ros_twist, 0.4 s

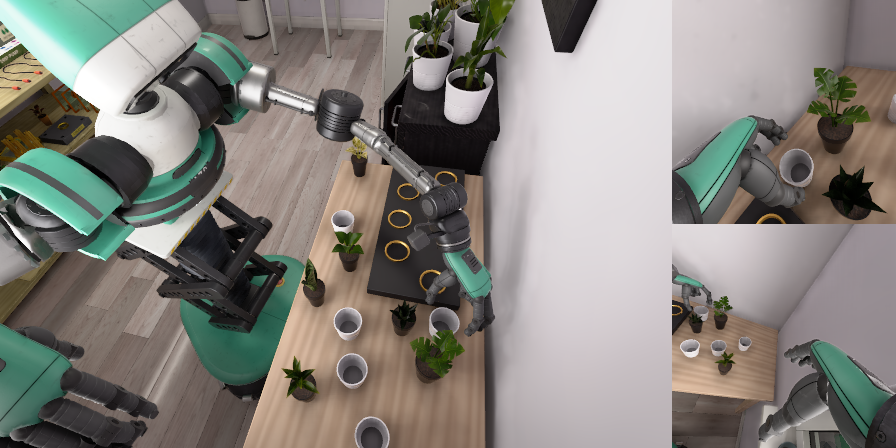R 372 -380 363, 2 14 -99, 99 -15 0, 96, tips 15 -12 123, 21 106 124, 4 106 125, -13 107 122, -28 104 102. L 698 -35 78, -11 -33 -94, -94 34 -1, 73, tips 16 -3 124, 24 -91 126, 6 -90 125, -10 -40 66, -21 -40 60. Camera 645 -356 723, -30 54 -79, 91 40 -7

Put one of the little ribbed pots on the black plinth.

right_twist: {linear: {x: 0.000, y: 0.000, z: 0.000}, angular: {x: 0.00, y: 0.00, z: 0.00}}
right_gripper: {position: 0.096}
right_thumb: {thumb_x: 0.000, thumb_y: 0.000, thumb_z: 0.000}
right_index: {index_x: 0.000, index_y: 0.000, index_z: 0.000}
right_middle: {middle_x: 0.000, middle_y: 0.000, middle_z: 0.000}
right_ring: {ring_x: 0.000, ring_y: 0.000, ring_z: 0.000}
right_little: {little_x: 0.000, little_y: 0.000, little_z: 0.000}
left_twist: {linear: {x: -0.006, y: -0.016, z: -0.065}, angular: {x: 0.00, y: 0.00, z: 0.00}}
left_gripper: {position: 0.066}
left_thumb: {thumb_x: -0.001, thumb_y: -0.018, thumb_z: 0.000}
left_index: {index_x: 0.000, index_y: 0.007, index_z: 0.000}
left_middle: {middle_x: 0.000, middle_y: 0.012, middle_z: -0.001}
left_ring: {ring_x: 0.000, ring_y: 0.000, ring_z: -0.004}
left_little: {little_x: 0.001, little_y: 0.002, little_z: -0.002}
